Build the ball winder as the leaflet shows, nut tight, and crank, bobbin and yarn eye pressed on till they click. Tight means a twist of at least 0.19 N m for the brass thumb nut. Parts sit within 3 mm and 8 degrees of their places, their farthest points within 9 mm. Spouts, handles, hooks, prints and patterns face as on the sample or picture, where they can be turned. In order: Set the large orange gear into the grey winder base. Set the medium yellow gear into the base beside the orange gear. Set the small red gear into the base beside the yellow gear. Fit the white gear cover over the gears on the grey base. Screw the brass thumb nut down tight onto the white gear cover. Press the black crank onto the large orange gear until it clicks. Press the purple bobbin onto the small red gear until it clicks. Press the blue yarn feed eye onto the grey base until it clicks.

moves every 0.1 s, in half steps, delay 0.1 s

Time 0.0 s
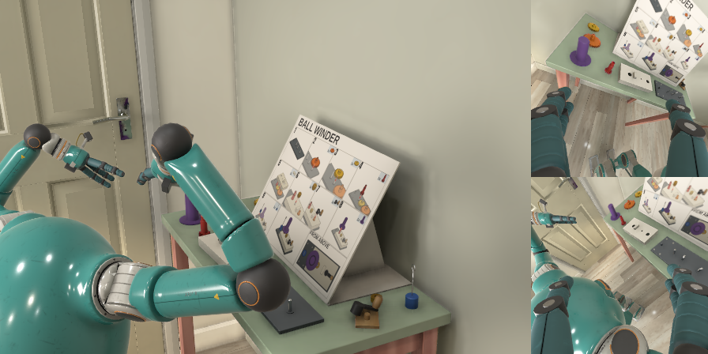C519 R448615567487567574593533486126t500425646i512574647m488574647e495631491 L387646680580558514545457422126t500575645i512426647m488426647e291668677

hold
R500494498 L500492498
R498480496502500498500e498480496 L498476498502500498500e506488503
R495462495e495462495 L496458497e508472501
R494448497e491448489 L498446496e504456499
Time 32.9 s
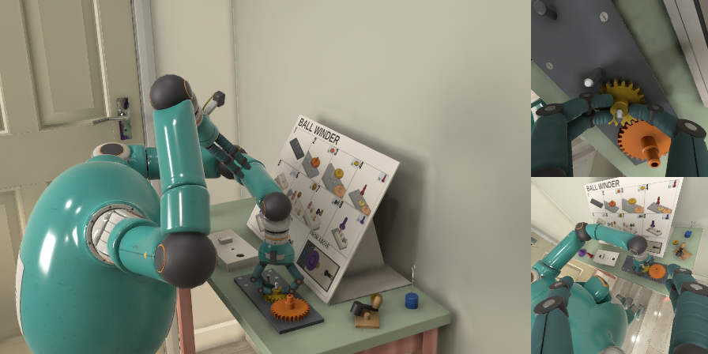C519 R471594565525567570574533442126t500425646i512574647m488574647e466608473 L501698599498600501597502475021t500521628i512483630m488483630e474633668

L499464504t500506502i500495501m500494501
L487456524501500496500t500500499i500498500m500498500
L472458550501500490500t500498499
L459468576498500488500
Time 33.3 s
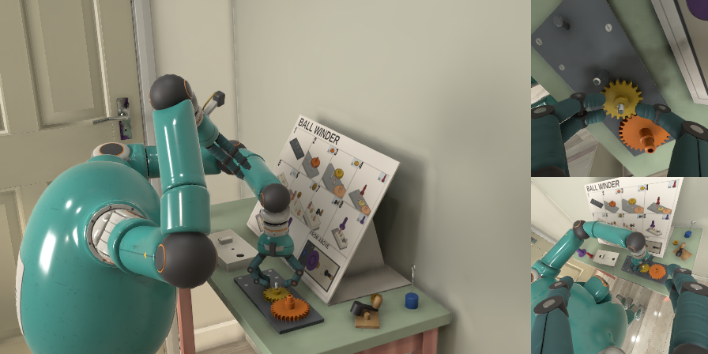C519 R471594565525566570574533442126t500425646i512574647m488574647e466608473 L499691602500600501597500475035t500528630i512475631m488475631e473627675

L451478591498500488500
L448486596499500490500t500499500
L448488596501500490500
L450490595501500492500e440482597
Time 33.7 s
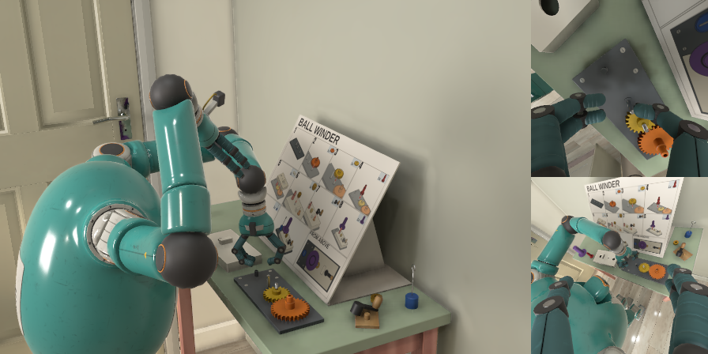C519 R471594565525566570575533442126t500425646i512574647m488574647e466608473 L490686619508600500597492476034t500526630i512475631m488475631e466625692

L450492597501500494500e430482594
L450494597e421486589
L450494597500500498500e408486585
L448496598
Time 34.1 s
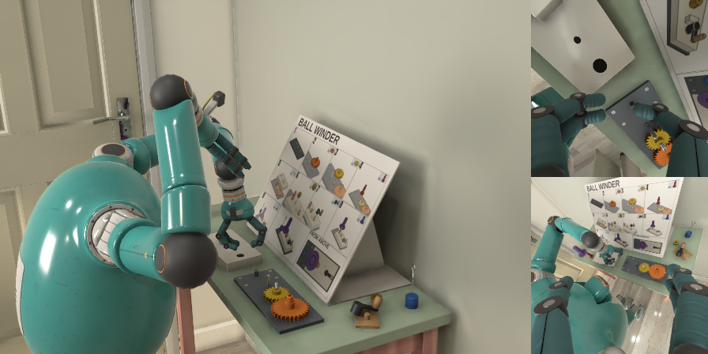C519 R471593565525566570575533442126t500425646i512574647m488574647e466608473 L478684643514599500596486476033t500526630i512475631m488475631e446621717

L448498598
L450498597501500504500
L450498597501500506500
L450498597501500508500
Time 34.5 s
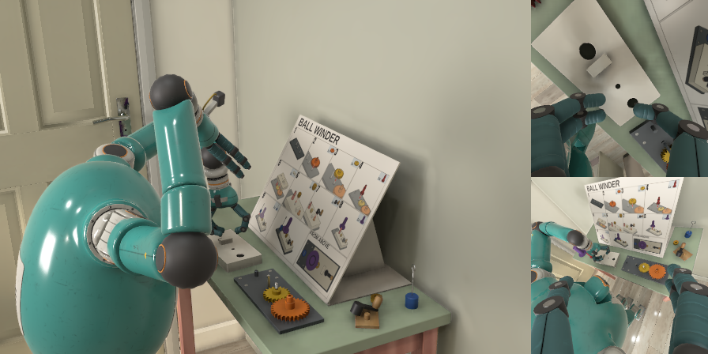C519 R471594565525566570575533442126t500425646i512574647m488574647e466608473 L467684664513599499596487476033t500526630i512475631m488475631e420617731

L452500597501500508500
L452502599501498510500
L452502597501498510500
L455502589501500510500
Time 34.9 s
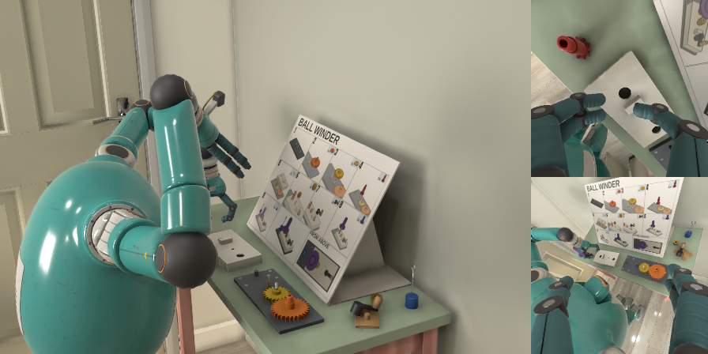C519 R471594565525566570575533442126t500425646i512574647m488574647e466608473 L456684685507600500597493476033t500526630i512475631m488475631e394611734

L461504576501500510500
L471506556501500508500
L481506539501500506500
L493502521502500504500
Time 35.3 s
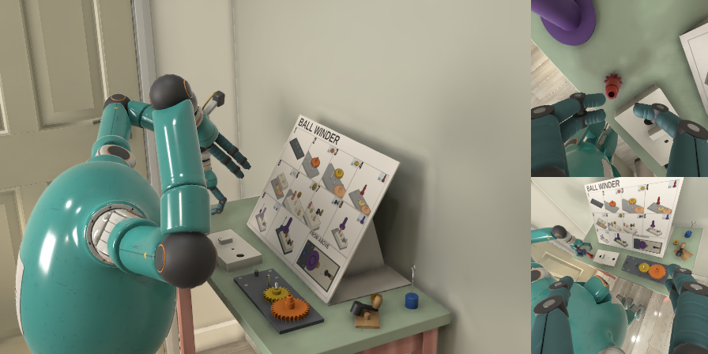C519 R471594565525567570574533442126t500425646i512574647m488574647e466608473 L449685698501600500597499476033t500526630i512475631m488475631e383608732

hold
hold
hold
L498524498
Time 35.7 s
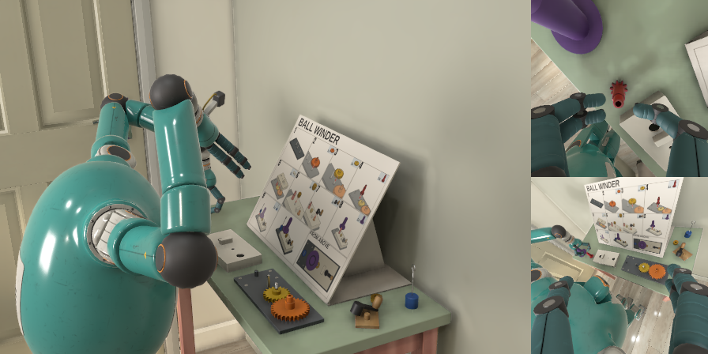C519 R471594565525567570574533442126t500425646i512574647m488574647e466608473 L448685701500600501597501476033t500526630i512475631m488475631e382607732

L498548496498500500500
L498556496
L500550500t500496500i500504500m500504500
L500536500t500495500i500505500m500505500
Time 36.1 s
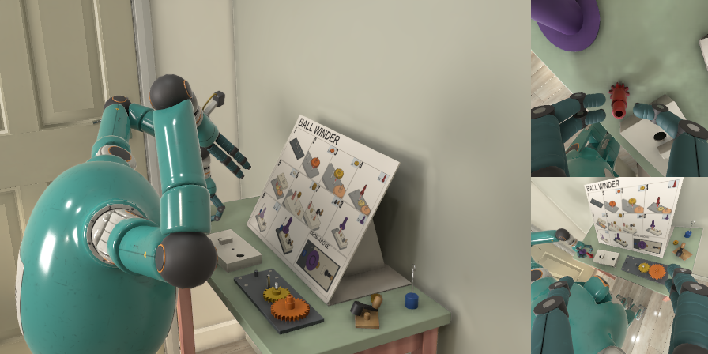C519 R471594565525567570574533442126t500425646i512574647m488574647e466608473 L447693701499600500597501476033t500526630i512475631m488475631e384610733

L500520500i500505500m500505500
L500508500t500497500i500505500m500505500
L500504500t500498500i500505500m500505500
Lt500498500i500505500m500505500
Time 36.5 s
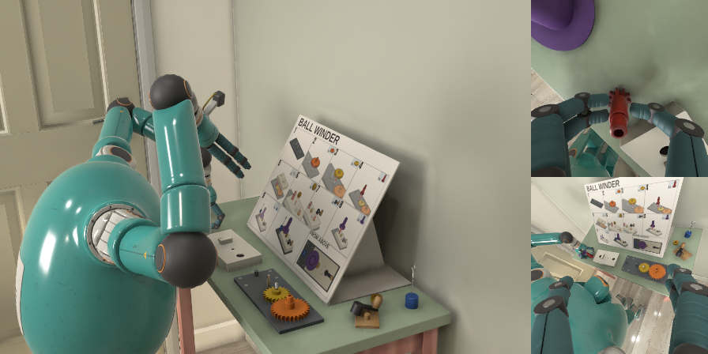C519 R471594565525567570574533442126t500425646i512574647m488574647e466608473 L447698701500600500597500476023t500521630i512481630m488481631e386612733

Lt500497500i500505500m500505500
Lt500496500i500505500m500505500
L500500500t500496500i500505500m500505500
Lt500501500i500505500m500501500
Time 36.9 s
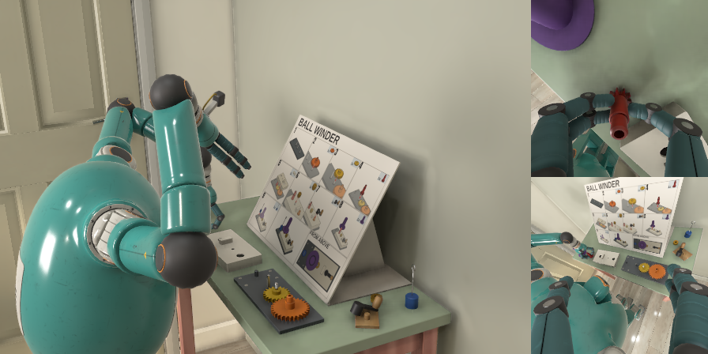C519 R471594565525567570574533442126t500425646i512574647m488574647e466608473 L447698700500600500597500476014t500518630i512487631m488487631e386612733

Lt500496497i500503498m500503498
Lt500491494i500506496m500507496
Lt500490494
L500498500t500492496
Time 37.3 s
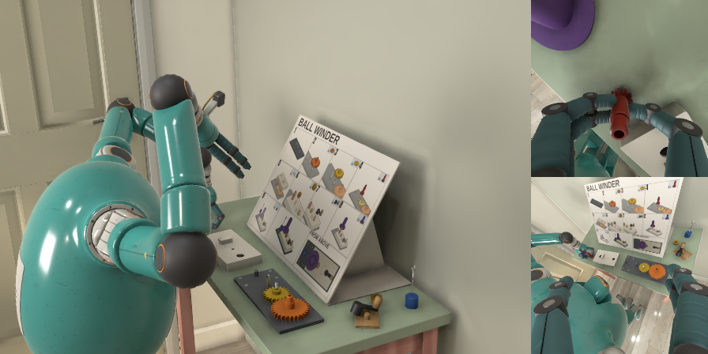C519 R471594565525567570574533442126t500425646i512574647m488574647e466608473 L447698701500600500597500476012t500517629i512488631m488488630e386612733

L500488500t500491496i500508496m500508496
L502472498
L512458480500502500500
L521450459500506500500e528496500
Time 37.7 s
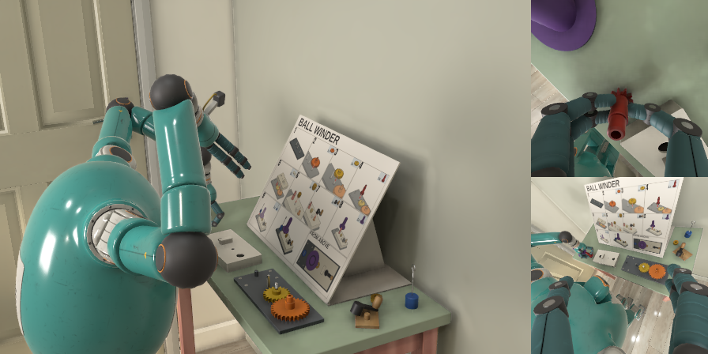C519 R471594565525567570574533442126t500425646i512574647m488574647e466608473 L448694700500600500597500476012t500517629i512488631m488487631e386611733

L536456433500508500500e561506506
L547464413500508500500e597518503
L552474404500510502500t500490495i500509495m500509495e619524499
L554476402500510500500
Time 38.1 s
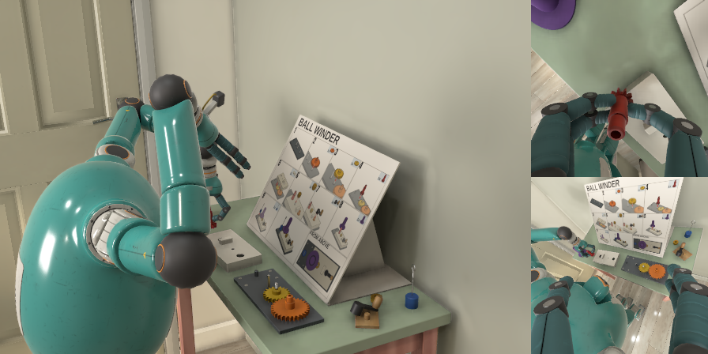C519 R471594565525567570574533442126t500425646i512574647m488574647e466608473 L456685685500600500596501470012t500517629i512488631m488487631e405614734

L552482401500508500500
L552486401500508500500t500491496
L554490400498508500500
L554494400498510500500e615508439
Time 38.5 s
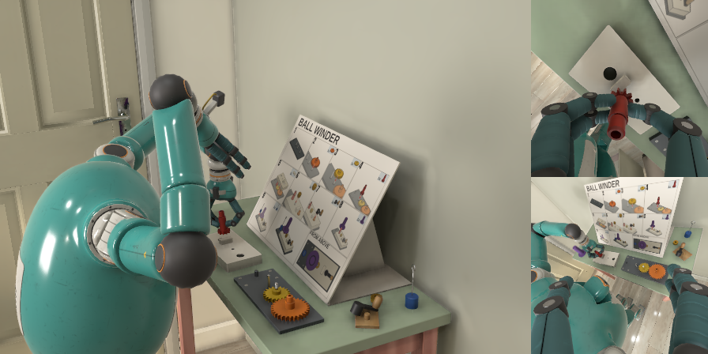C519 R471594565525567570574533442126t500425646i512574647m488574647e466608473 L466682666499600501594501465012t500517629i512488631m488487631e426617729

L552494401500510500500e606504430
L552496401500510500500e597506423
L554498400500508498500e588506416
L554504400500508500500e579508413
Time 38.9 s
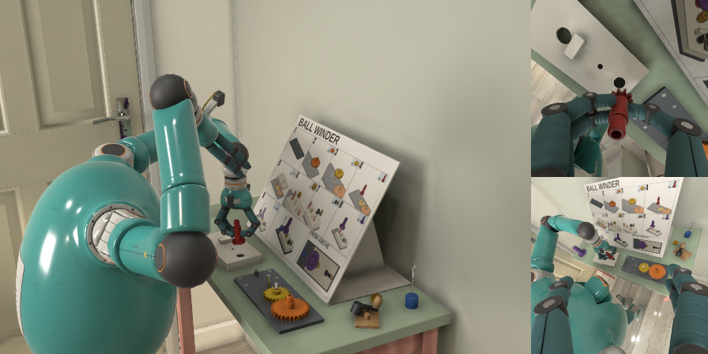C519 R471593565526567570574533442126t500425646i512574647m488574647e466608473 L479680642499600501591501458012t500517629i512488631m488488631e454619709

L554504400498510500500e569506410
L552506402498510500500
L545510413500508498500t500489494i500511493m500511494
L539510426500506498500t500488494
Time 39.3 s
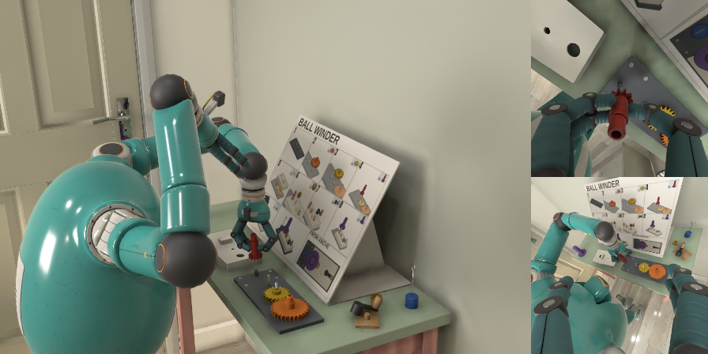C519 R471594565525567570574533442126t500425646i512574647m488574647e466608473 L490682621498600501588502452012t500517629i512488631m488488631e467621689

L531512444498504498500
L521510461498504498500
L510506483
L503502496
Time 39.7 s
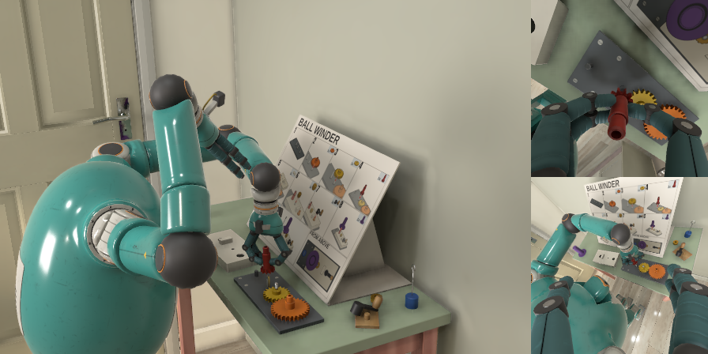C519 R471594565525567570574533442126t500425646i512574647m488574647e466608473 L496684610499600501586501449012t500517629i512488631m488487631e471622680

L500500500500500500500
hold
hold
L500502500502502502500
L500504502503502506500
